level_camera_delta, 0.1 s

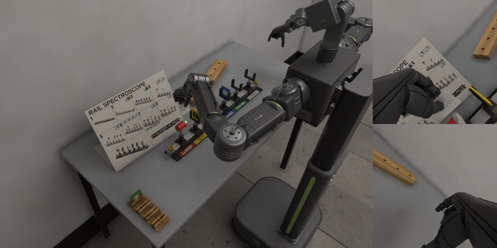R 493 902 1542, 0 100 0, -73 0 68, 52, tips 13 -4 105, 12 83 105, 6 36 62, -8 34 55, -18 33 50. L -13 876 996, 1 100 -1, 65 -1 -76, 0, tips 13 -33 104, 20 -45 105, 5 -45 105, -8 -36 47, -18 -36 43. Base. Camera 1113, 0 71 71, 100 1 0

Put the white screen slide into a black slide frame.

R500500500500500500501t500500500i500500500m500500500r500500500l500500500 L549498553499524498500t501486495i498507497m500507496r500500500l500500500 B500500500
